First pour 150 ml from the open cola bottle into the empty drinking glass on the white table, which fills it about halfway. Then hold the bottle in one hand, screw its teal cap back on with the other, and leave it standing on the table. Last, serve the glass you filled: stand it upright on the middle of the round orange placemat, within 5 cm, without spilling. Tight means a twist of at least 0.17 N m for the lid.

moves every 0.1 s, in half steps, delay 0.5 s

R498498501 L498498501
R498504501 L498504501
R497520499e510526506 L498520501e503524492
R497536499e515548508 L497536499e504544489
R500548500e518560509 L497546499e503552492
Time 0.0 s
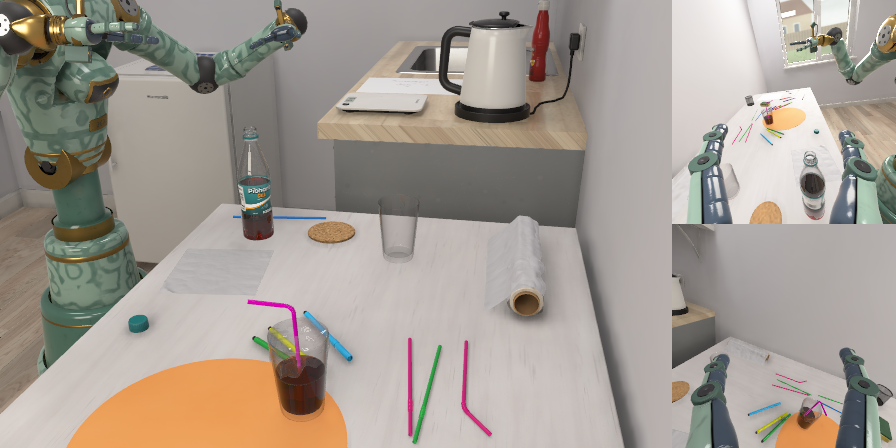C524 R433521469600507501503469405083t500451596i500549597e353568461 L466541585486507401404522515083t500550596i500451597e416567636

R500550500e521564516 L498550501e501552493
R497546499e522560514 L498546501e502550495
R499536498e518546500 L498534501e505544497
R500522500501500502500e512526488 L496518500e508534498
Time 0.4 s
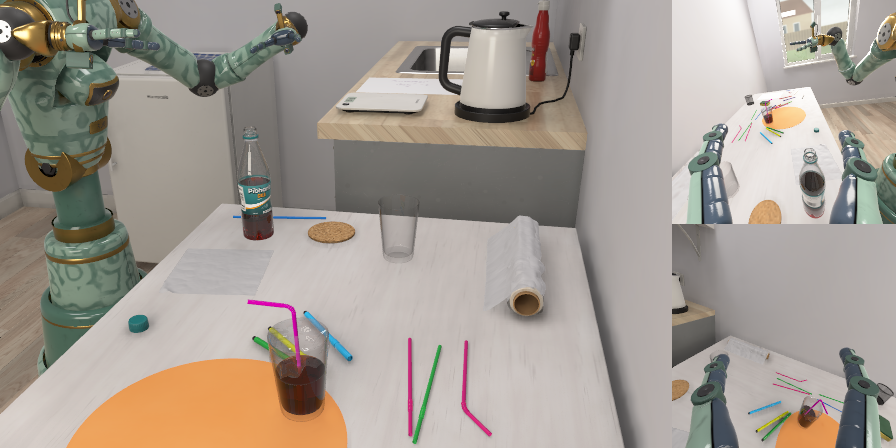C524 R434526469600507501503469405083t500451596i500549597e354574462 L466546585486507401404521515083t500550596i500451597e416572635

R498508501 Le505516497
hold
hold
hold
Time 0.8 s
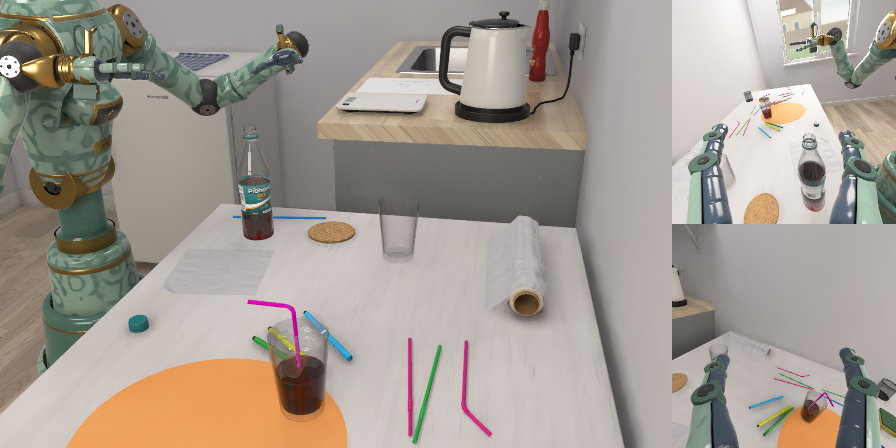C524 R434536469600507501503469405083t500450596i500549597e358586464 L466556585486507401404522515083t500550596i500451597e417582634

L498500501
L498500501
L496502500500498500500
L490510498500494500500
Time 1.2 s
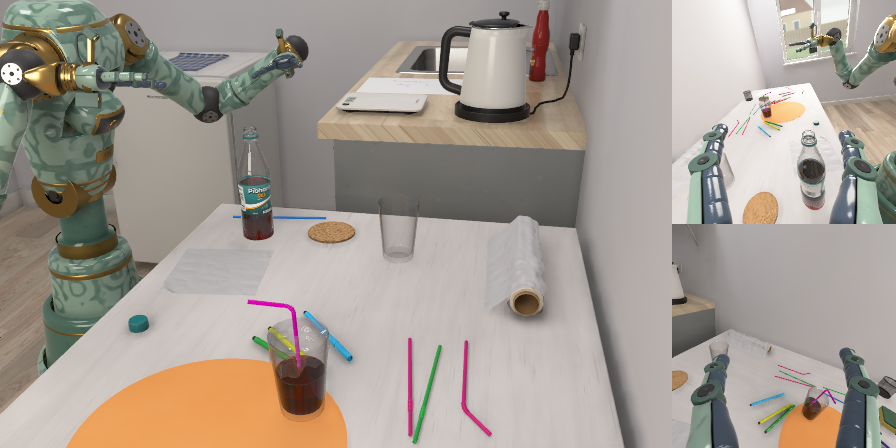C524 R434537469600508501503470405083t500450596i500549597e359587463 L466556585486507401404522515083t500550596i500451597e417584634

L483524497499488503500
L474542493498478505500
L463564489499468507500
L453580485499460507500
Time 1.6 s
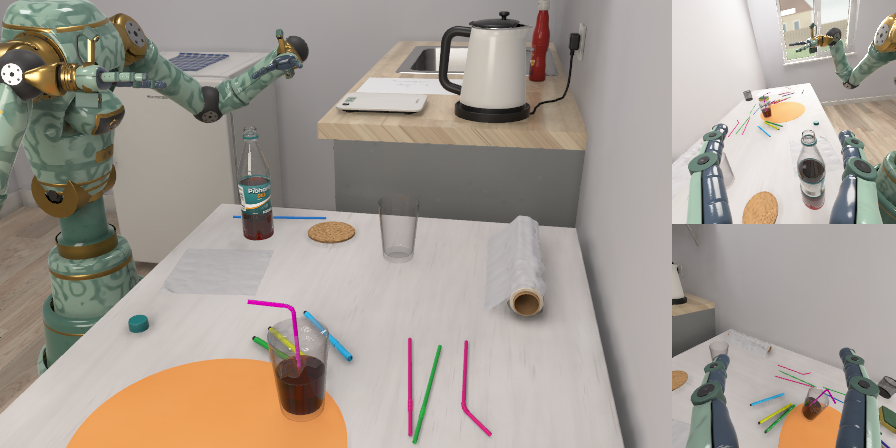C524 R434537469600508501503470405083t500450596i500549597e359587463 L466557585487507401403522515083t500550596i500451597e417585634

L447590483497456508500
L445594483495452509500
L445596483496452511500
L445596483496452511500
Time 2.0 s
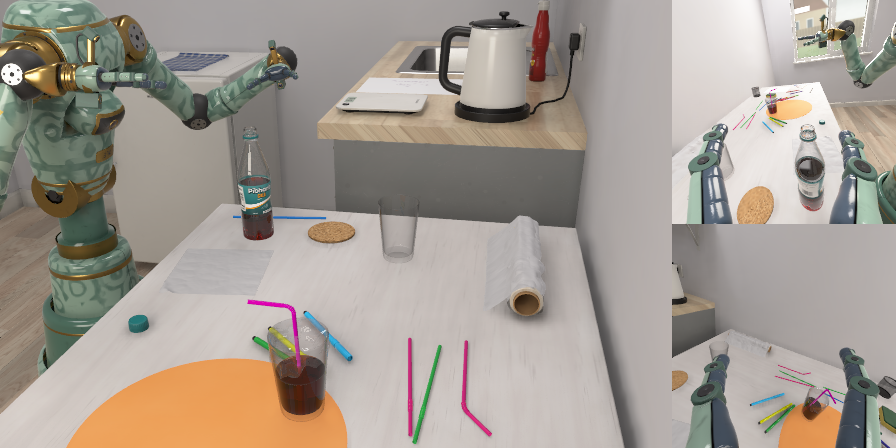C524 R434537469600508501503470405083t500450596i500549597e359587463 L461566583502506400402518500083t500550596i500451597e405591635

L445598483494452510500
L446594482493452508500
L450586484492456506500
L460572486494464505500
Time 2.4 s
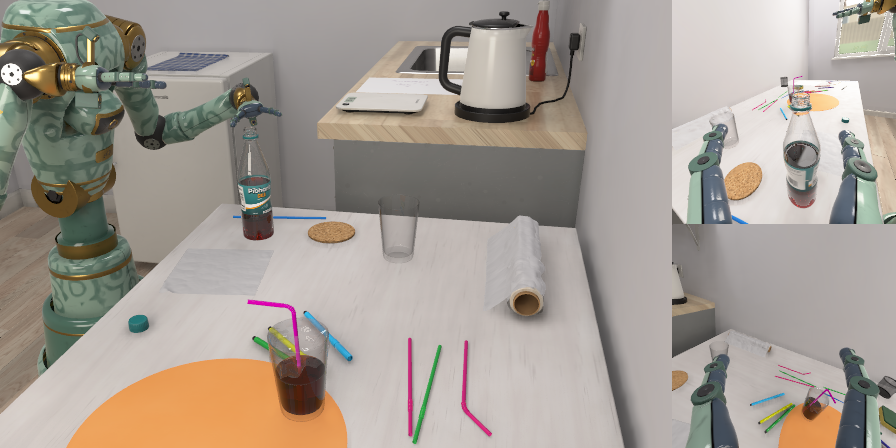C524 R434537469600508501503470405083t500450596i500549597e359587463 L451585579535505406407511466083t500550596i500451597e376601627

L471554490495474504500
L479534494497484504500
L488516499499492503500
hold
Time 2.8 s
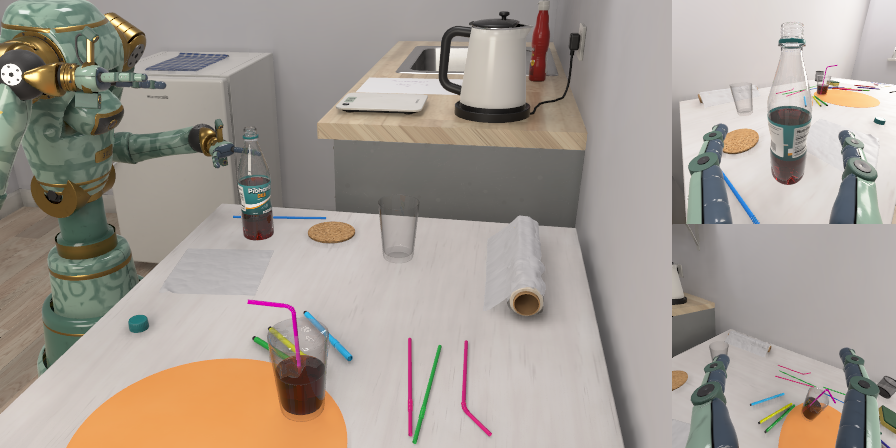C524 R434537469600508501503470405083t500450596i500549597e359587463 L440605576564503424423503436083t500550596i500451597e350600608

hold
L499500503
hold
hold
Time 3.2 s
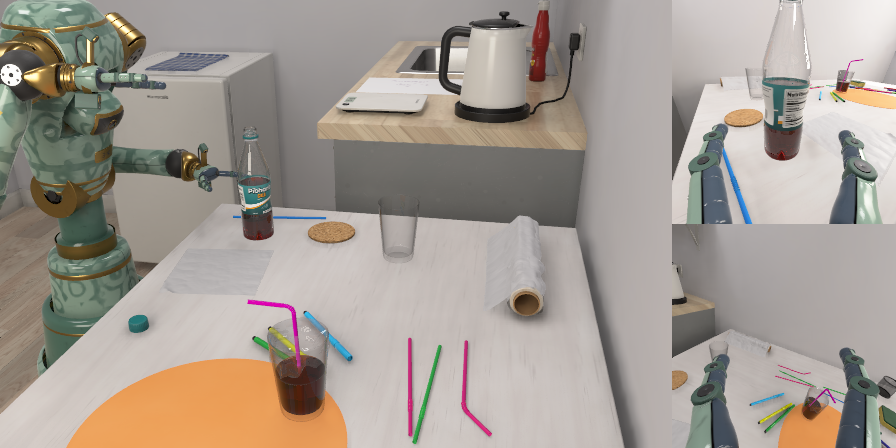C524 R434537468600508501503470405083t500450596i500549597e359587463 L436613574574504433433500426083t500550596i500451597e343597598

hold
hold
L497498504
hold
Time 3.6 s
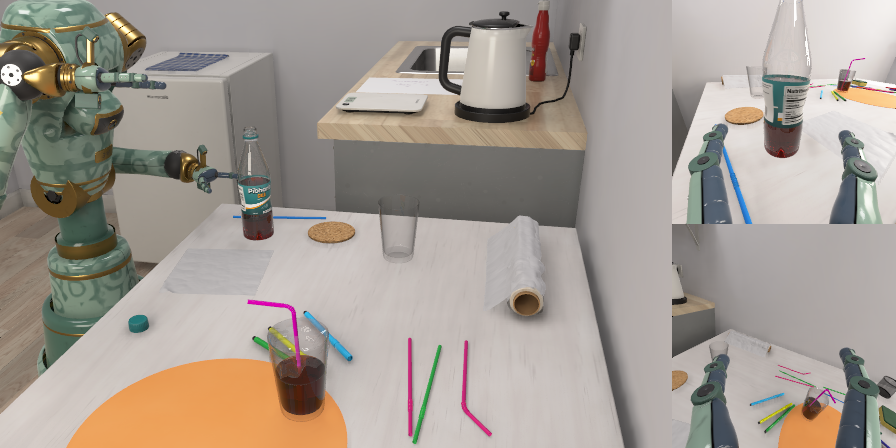C524 R434537469600508501503470405083t500450596i500549597e359587463 L436614574574504433433500426083t500550596i500451597e343597598

hold
hold
L502500499
L506500495
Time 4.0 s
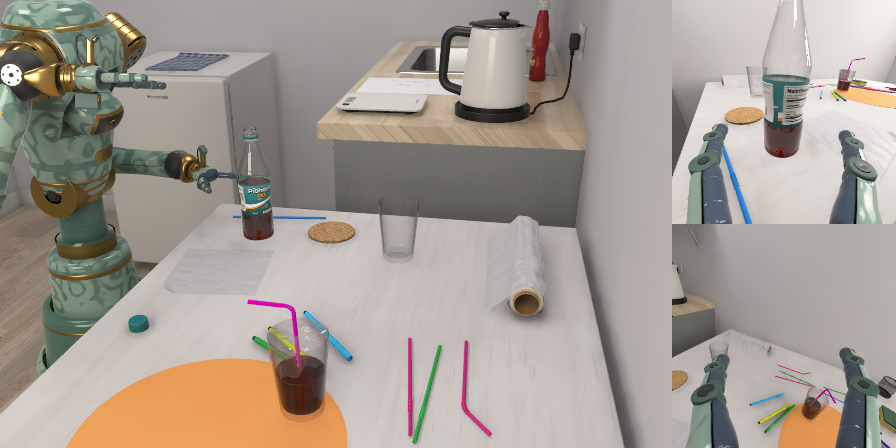C524 R434537469600508501503470405083t500450596i500549597e359587463 L436614574574504433433500426083t500550596i500451597e343597598

L517504485499500498500
L530508474
L542512464
L549514458e547526473
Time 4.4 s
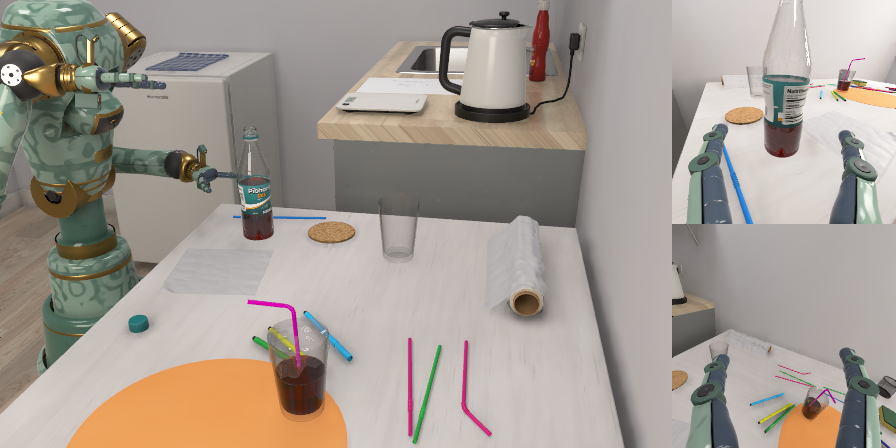C524 R434537469600508501503470405083t500450596i500549597e359587463 L436614574574504433433500426083t500550596i500451597e343597598

L549512458e546524480
L545508460e543520501
L539504465e540516505
L536502469e537514493
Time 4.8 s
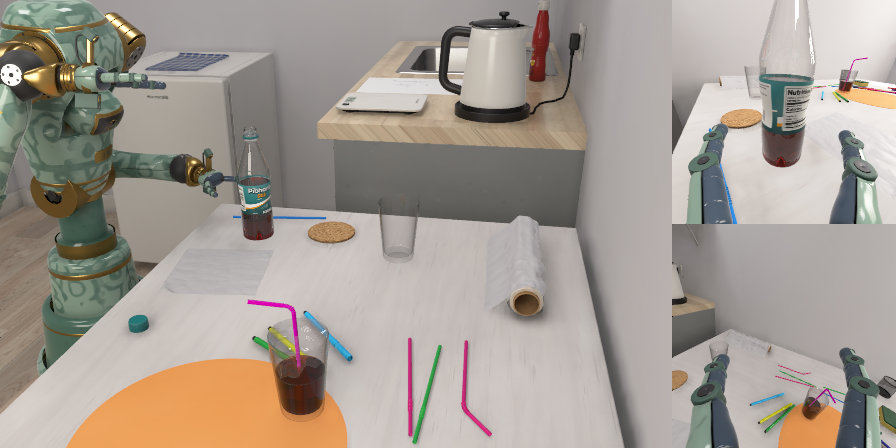C524 R434537469600508501503470405083t500450596i500549597e359587463 L442615569574503433433500426083t500550596i500451597e349601596

L532500473e532512489
L525500479e526508489
L514498488e516504492
L505498496e507502496
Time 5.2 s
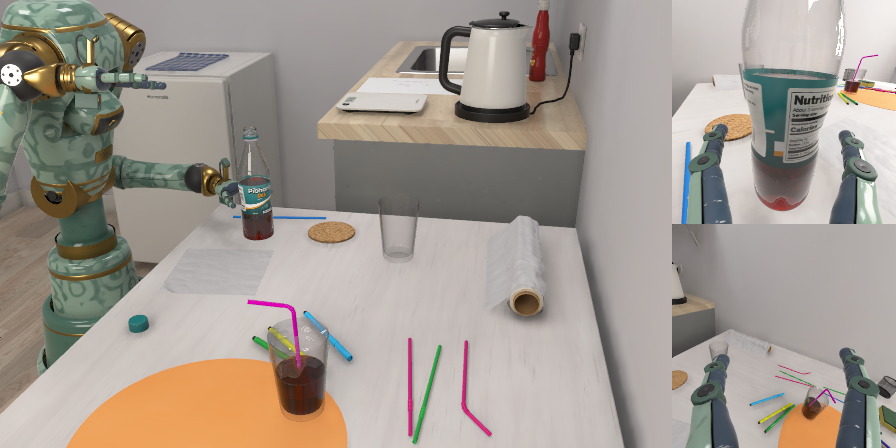C524 R434537469600508501503470405083t500450596i500549597e359587463 L452618560574503433433500426083t500550596i500451597e358605594

L500500500e502500499
Le502500499
hold
hold
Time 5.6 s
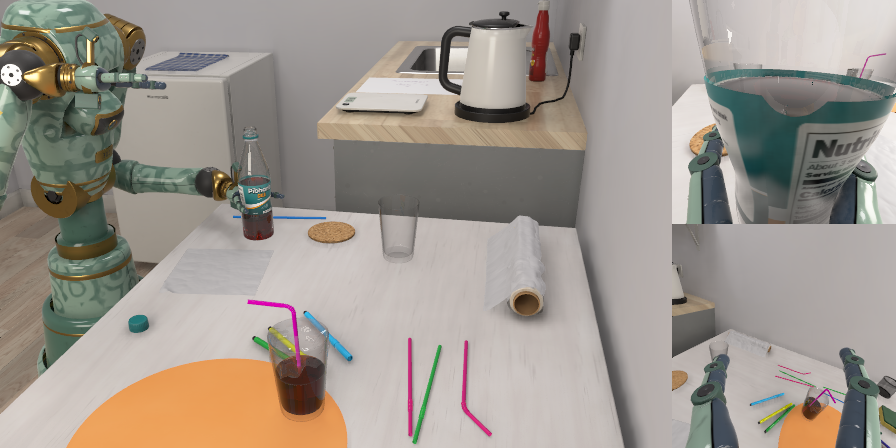C524 R434537469600508501503470405083t500450596i500549597e359587463 L458618555574503433433500426083t500550596i500451597e364607592

R501498502497500499500t500508500i500488500 L500498500i500505500
R503500501496500500500t500512500 L502498499
R509504500487498502500t500511499i500490499 Li500505500
R519508497476498505500t500509499i500491499 Li500504500
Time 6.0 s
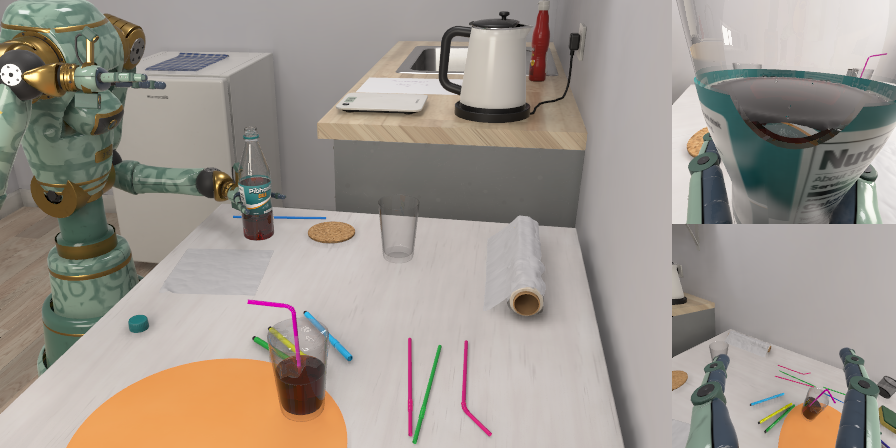C524 R434537469600508501503470405083t500450596i500549597e359587463 L458618555574503433433500426083t500550596i500451597e364607592

R535514494462498510500t500507500i500496500 Li500504500
R546520493448496512500t500505500i500495500 Li500504500
R553524490440494514500t500502501i500487499 Li500504500
R555528489434494515500t500497500i500498500 Li500504500
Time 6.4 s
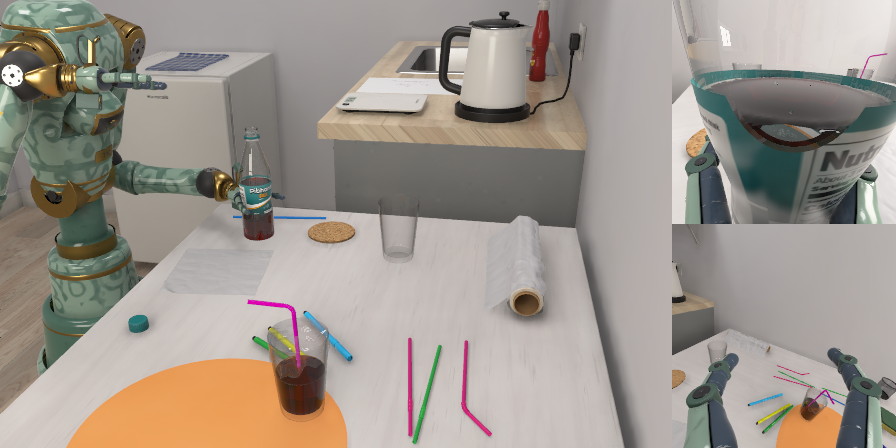C524 R435538468600508501504466406065t500462597i500537597e359587463 L458618555574503433433500426083t500550596i500456597e364607592

R555528489432492516500t500501500i500501500 Li500504500
R551528491432490516500 Li500504500
R547528491433488517500 Li500504500
R543528492433488517500 Li500504500
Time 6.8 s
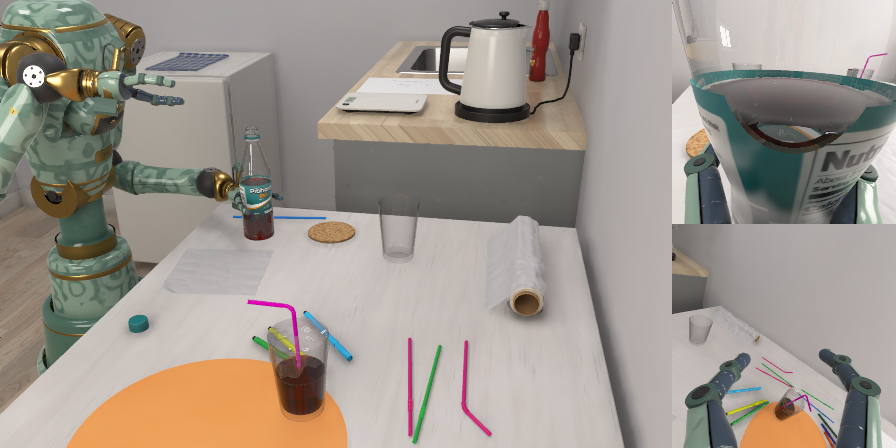C524 R444542466599517499510436424050t500468597i500529597e359580457 L458618555574503433433500426078t500550596i500461597e364607592

R539528492434486519500 Li500504500
R535528494436484520500 Li500504500
R530528494436482520500 Li500505500
R527528496436480520500 Li500505500
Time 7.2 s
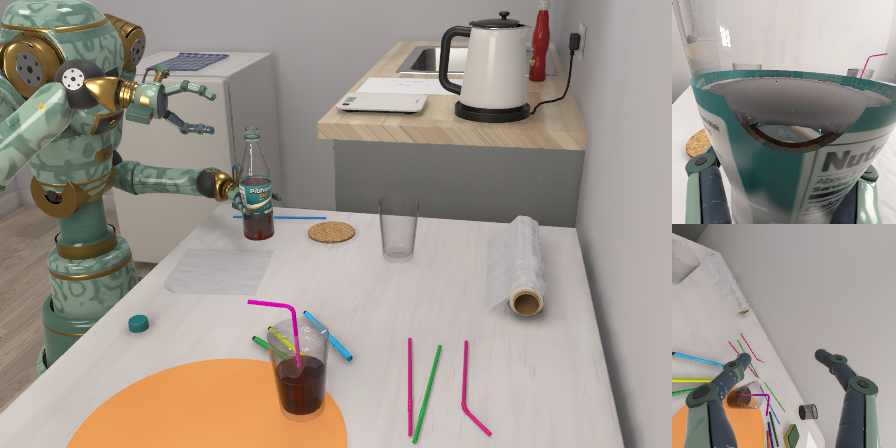C524 R456549463596527495523409465050t500469596i500530597e362569451 L458618555574503433433500426073t500550596i500466597e364607592

R521528498437478522500 Li500505500
R519528497437476522500 Li500505500
R515528499437474522500 Li500505500
R511528499438474524500 Li500505500
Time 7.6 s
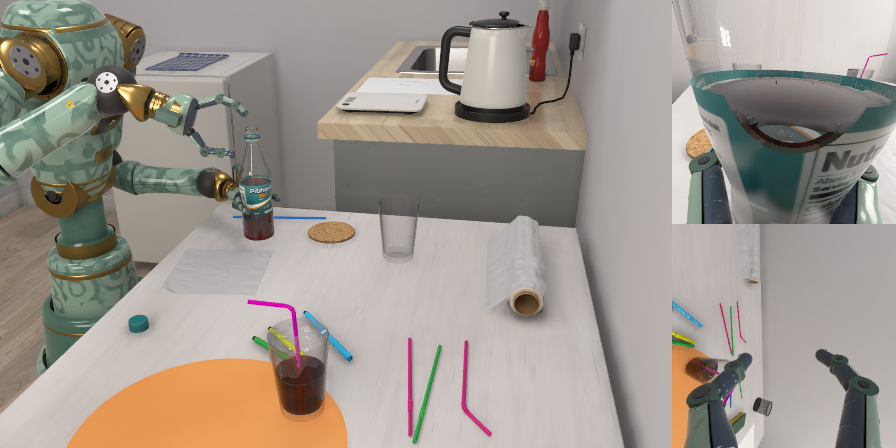C524 R464555461593537491538408513050t500469596i500530597e368563449 L458618555574503433433500426069t500550596i500470597e364607592

R507528501441472525500 Li500505500
R504528503441470525500 Li500505500
R499528503442468526500 Li500506500
R496528502443468525500 Lt500491503i500510498
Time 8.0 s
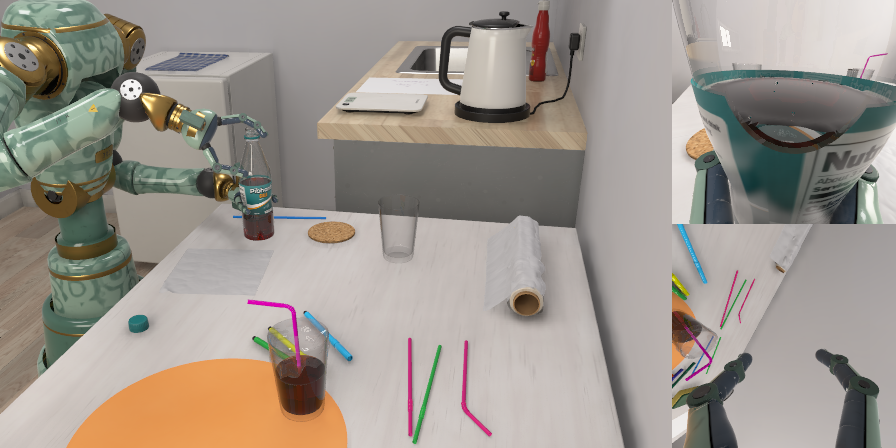C524 R468562460588546487544432558050t500469596i500530597e373562449 L458618555574503433433500426063t500550596i500476597e364607592

R493528504444466527500 Lt500476504i500526488
R489528505444464527500 Lt500464502i500537475
R483528506447462528500 Lt500468499i500538471
R478528506449462527500 L499496503t500478499i500537471
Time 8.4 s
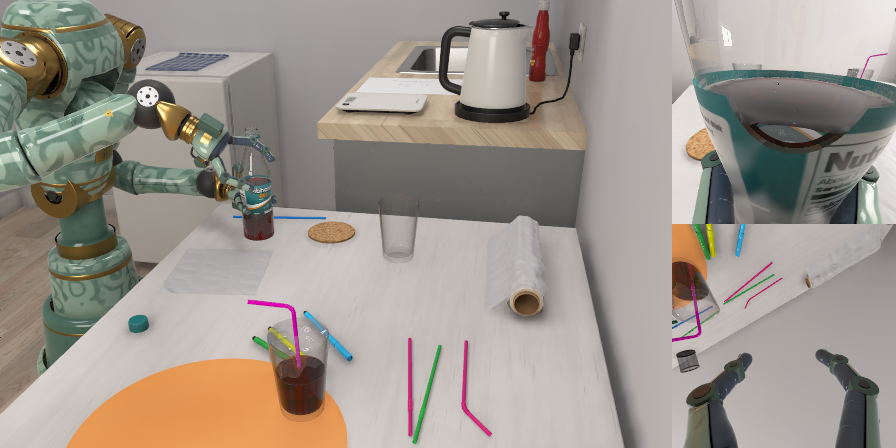C524 R469569460582555484536472589050t500469596i500530597e376560449 L458618555574503433433500426059t500550596i500480597e364607592

R475530508450460529500 L497486504i500534476
R473528509450458529500 L499474503500498500500i500533478
R469528509452458530500 L504462505
R465528510454458529500 L512454505504498498500
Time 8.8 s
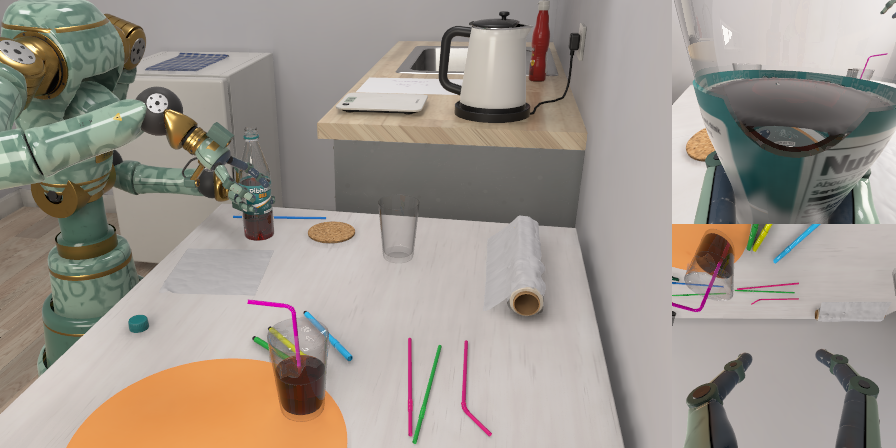C524 R467575460575563480512516598050t500469596i500530597e376558449 L458618554574503433433500426035t500531600i500485595e364607592

R460530513455456531500 L530454507509496496500
R457530512456454533500 L552458510513492496500
R452528512459454534500 L573468513519490493500
R449528514462454532500 L588476515523488493500
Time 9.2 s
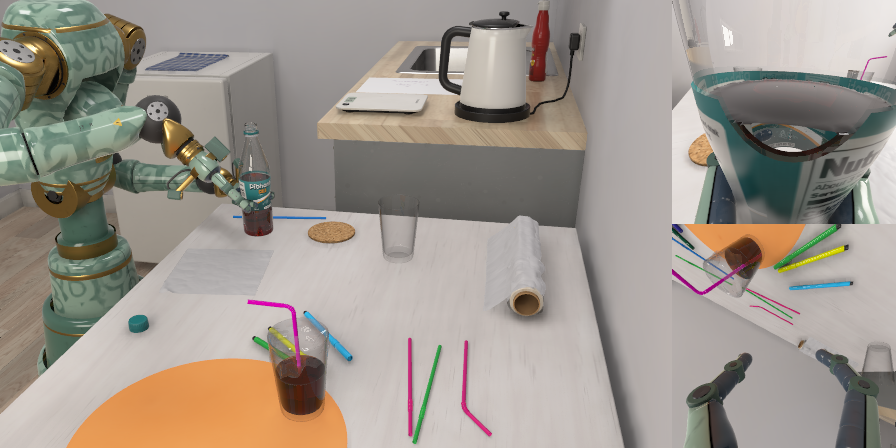C524 R462582461567571477477549584050t500469596i500530597e374557448 L459613555575503434434500425035t500531599i500486595e364607592

R447532515468456531500 L596482515525486492500
R443536515476460532500 L599486516527486491500
R441542516487470533500 L600490518530486492500i500533479
R439546517499480534500 L600494518530486494500
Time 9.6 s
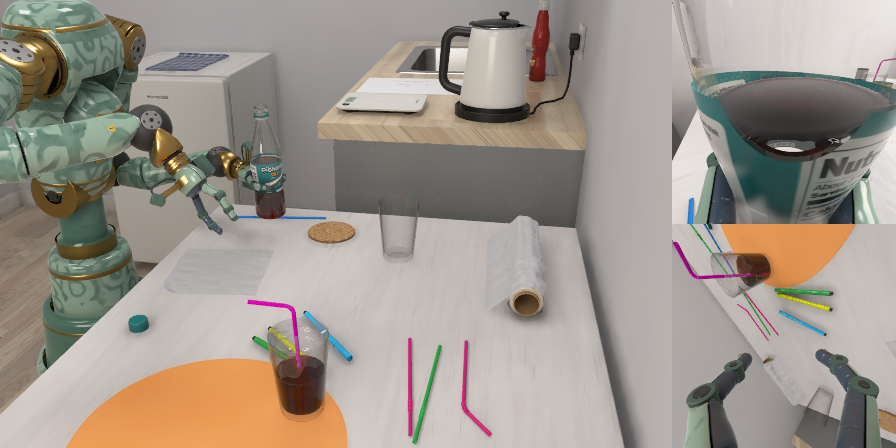C524 R453589463558577474441562552050t500469596i500530597e371555447 L469605556578507438437510423035t500531599i500486595e373609590

R439550517510490533500 L600496518530488494500
R436554516516496532500 L600498518530488494500
R436558516519500533500 L600502518531488496500
R438558515521500534500 L598506519531490496500
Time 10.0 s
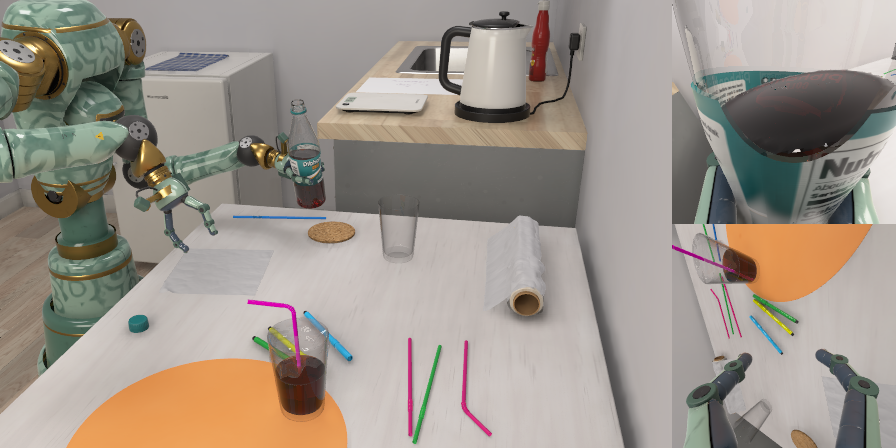C524 R441597466546585474417551521050t500469596i500530597e366553446 L491603560584513448446529421035t500531599i500486595e392608587

R443554515519500531500 L593510517532490498500t500481498i500533480
R447546515516500528500 L582514518532490498500
R456536510513500522500 L561518515532494498500
R470526508510500515500 L540522514532496498500t500481499i500534479
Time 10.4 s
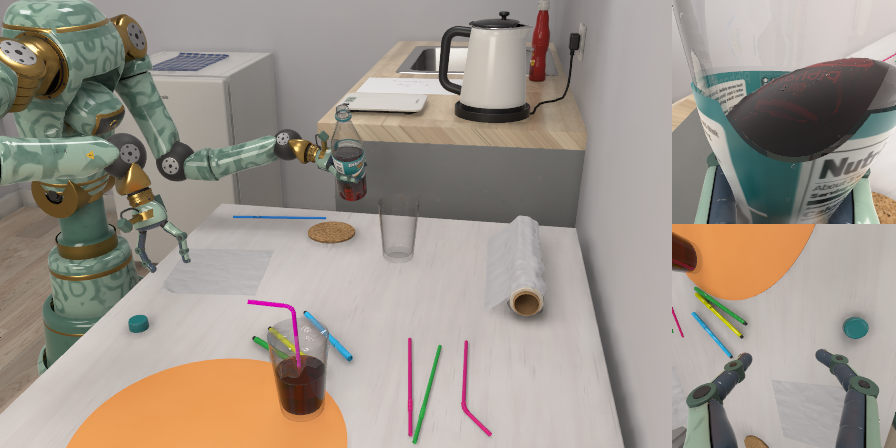C524 R428609469525596485406527520050t500469596i500530597e363553446 L513603563589520459455548425035t500531599i500486595e412602587

R483514506504500509500 L521522512530498498500
R491504504 L507520510529498499500i500532480
L499516507521498498500
L497510504515500499500
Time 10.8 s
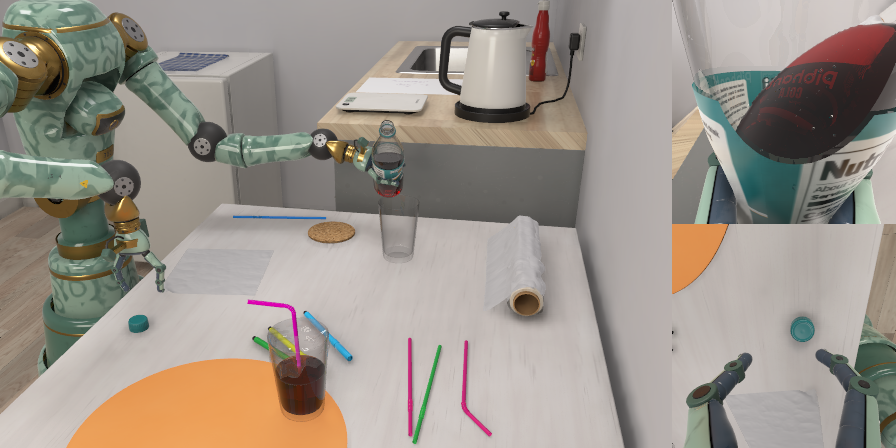C524 R417619472504600498403505522050t500469596i500530597e361554446 L530606566592526470460566436034t500531599i500486595e428591588

L497504504
L497500504503500501500
hold
hold
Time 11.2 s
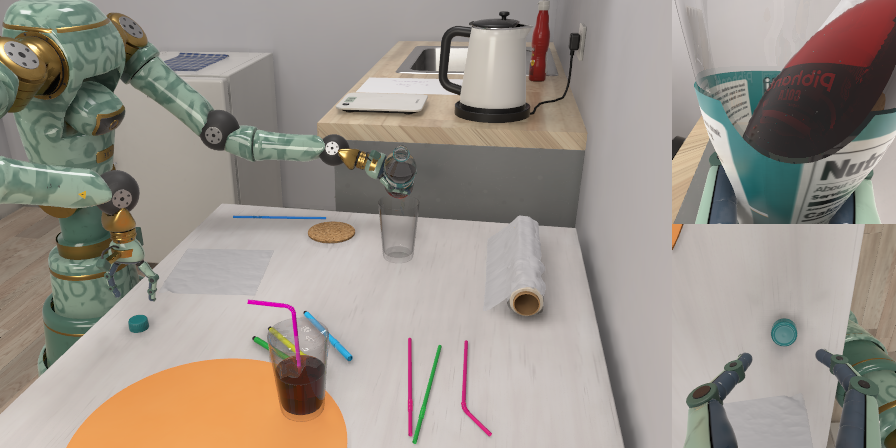C524 R414622472500600500403500522050t500469596i500530597e361554446 L534611568593530477463578449034t500532599i500486595e432587587

hold
hold
R497498504
hold
